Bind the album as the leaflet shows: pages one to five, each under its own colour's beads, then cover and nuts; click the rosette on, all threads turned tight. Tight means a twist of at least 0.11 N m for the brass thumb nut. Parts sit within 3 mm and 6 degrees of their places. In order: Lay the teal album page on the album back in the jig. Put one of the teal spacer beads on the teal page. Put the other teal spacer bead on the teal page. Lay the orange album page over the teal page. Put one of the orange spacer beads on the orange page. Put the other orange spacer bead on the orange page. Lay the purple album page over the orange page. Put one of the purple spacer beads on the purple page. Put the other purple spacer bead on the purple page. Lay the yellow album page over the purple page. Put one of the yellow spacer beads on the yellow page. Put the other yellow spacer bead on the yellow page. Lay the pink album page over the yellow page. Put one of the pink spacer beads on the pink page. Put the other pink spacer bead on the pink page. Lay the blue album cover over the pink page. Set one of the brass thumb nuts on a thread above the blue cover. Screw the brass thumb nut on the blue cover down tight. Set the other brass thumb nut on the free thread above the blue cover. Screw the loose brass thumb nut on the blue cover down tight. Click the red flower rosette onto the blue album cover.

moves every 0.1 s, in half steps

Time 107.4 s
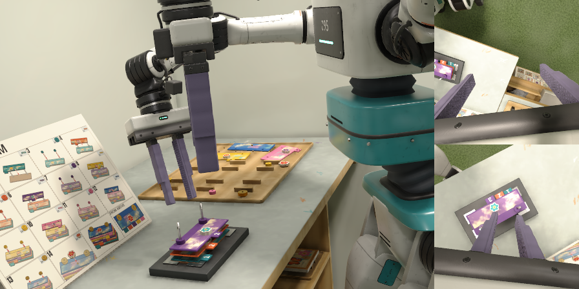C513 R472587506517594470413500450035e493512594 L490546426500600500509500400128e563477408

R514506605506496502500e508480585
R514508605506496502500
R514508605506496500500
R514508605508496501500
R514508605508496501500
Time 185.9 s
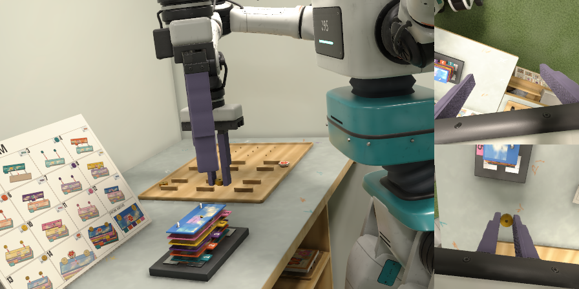C513 R489593543501600501408500540024e498505617 L490546426500600500509500400128e563477408

R465470403
R465470401
R467478407
R472494418
R478510442
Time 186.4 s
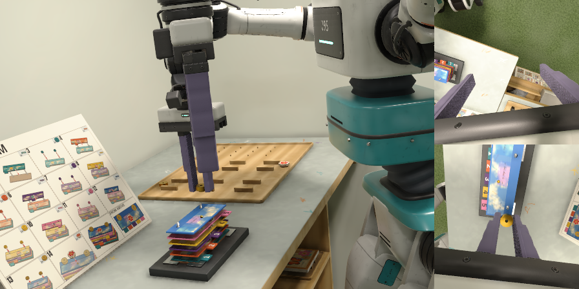C513 R481588519501600501408501540024e494505592 L490546426500600500509500400128e563477408

R488522473
R496522496
R500512502
hold
hold
hold
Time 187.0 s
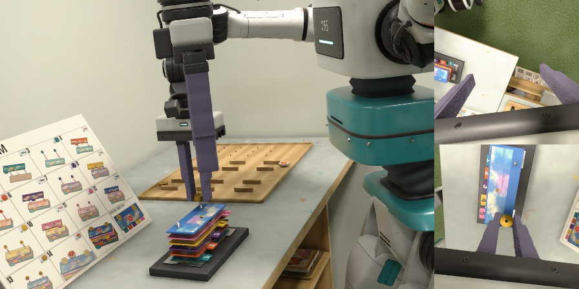C513 R480592517500600500408500540024e494508589 L490546426500600500509500400128e563477408

R500504500
R500508500
R500512500
R500514500
R500512500
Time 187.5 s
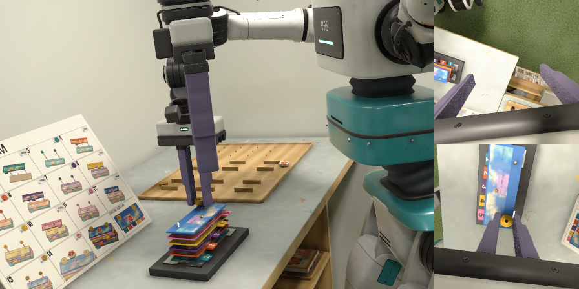C513 R480594517500600500408500540024e493509589 L490546426500600500509500400128e563477408

R500508500
R500504500
hold
hold
R500504500500524500500
R500504500500550500500e500492494
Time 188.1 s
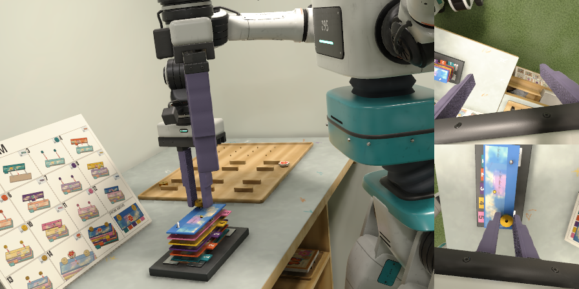C513 R480595517500600500414500551024e493509588 L490546426500600500509500400128e563477408

R500504500500576500500
R500504500500598500500
R500504500500606500500
R500504500500608500500
R498504500500608500500
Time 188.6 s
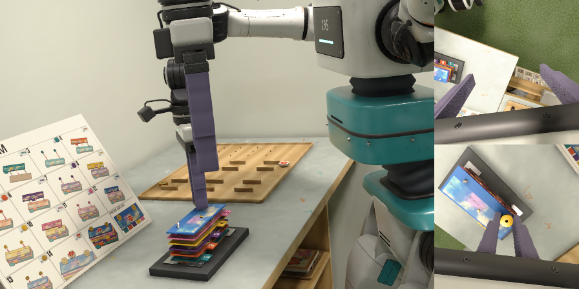C513 R480595517500600500489500599024e494507588 L490546426500600500509500400128e563477408

R498504500500610500500
R500504500500610500500e503484492
R500504500500608500500
R500504500500608500500
R500504500500610500500
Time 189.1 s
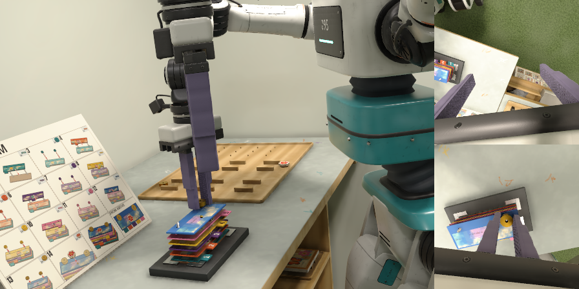C513 R480595517500600499579501561024e494503587 L490546426500600500509500400128e563477408

R500504502500610500500
R500504502500600500500
R500504502500562498500
R500504500502524498500
hold
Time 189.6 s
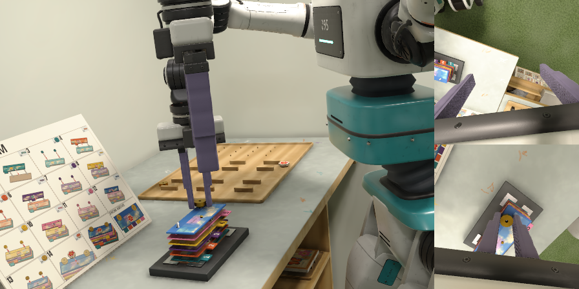C513 R480595517500600500600500507024e495501585 L490546426500600500509500400128e563477408

hold
R500502502500492500510
R500500502500476500500
R500498502500444500500
R500496500498416500500
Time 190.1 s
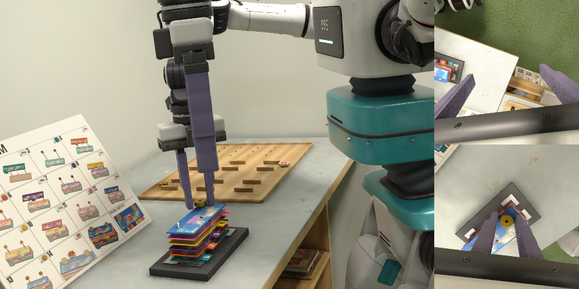C513 R480594517500600500593500537034e495501586 L490546426500600500509500400128e563477408

R500496500498402500500
R500498500500398500500
R500496500500398500500
R498496498500400500500
R500498500500400502500
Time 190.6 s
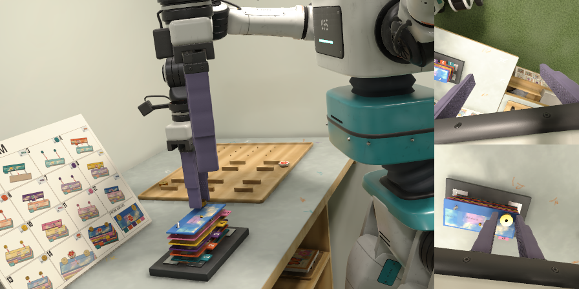C513 R480594517500600500524500597034e494505587 L490546426500600500509500400128e563477408

R500500500500398502500e500504502
R500500500500398500500
R500500500500398500500
R500500500500398500500
R500500500500398500500
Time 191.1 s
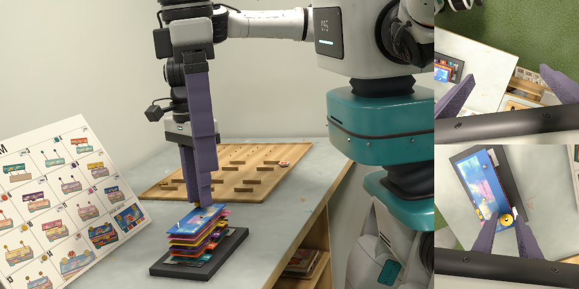C513 R480594517500600500433500574034e494507588 L490546426500600500509500400128e563477408

R500500500500400500500
R500500500500400500500
R500500500500398500500
R500500500500398500500
R500502500500398500500e500500500
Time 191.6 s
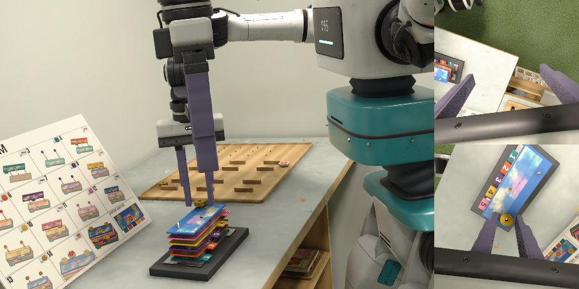C513 R480594517500600500401500488034e493510589 L490546426500600500509500400128e563477408

R500500500500398500500
R500500500500398500500
R500500500500400500500
R500500500500400500500
R500500500500398500500
